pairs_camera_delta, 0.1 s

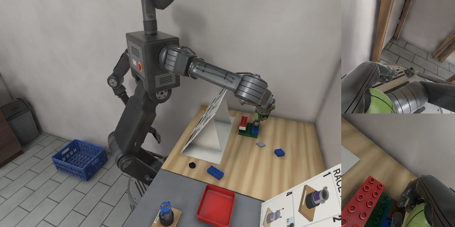R 474 58 1120, 4 85 53, 39 -50 77, 3, tips 18 33 105, 18 59 106, 6 43 75, -10 40 66, -22 39 59. L -137 198 1420, 4 94 -33, -97 -4 -25, 96, tips 15 12 123, 21 -106 124, 4 -106 125, -12 -107 122, -28 -104 102. Base. Camera 1464, -4 -85 -53

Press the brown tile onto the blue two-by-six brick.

R: position x=-1 y=+9 z=+3 rotation rx=-0.3 ry=-0.2 rz=+0.2 grip=+2 thumb thumb_x=+0 thumb_y=+0 thumb_z=+1 index index_x=-1 index_y=+2 index_z=+2 middle middle_x=+0 middle_y=+0 middle_z=+0 ring ring_x=+0 ring_y=+0 ring_z=-1 little little_x=+0 little_y=+0 little_z=+0 | L: position x=+1 y=+0 z=+0 rotation rx=+0.0 ry=-0.1 rz=+0.1 thumb thumb_x=+0 thumb_y=+0 thumb_z=+0 index index_x=+0 index_y=+0 index_z=+0 middle middle_x=+0 middle_y=+0 middle_z=+0 ring ring_x=+0 ring_y=+0 ring_z=+0 little little_x=+0 little_y=+0 little_z=+0 | base forward=+0 left=+0 turn_left=+0.0
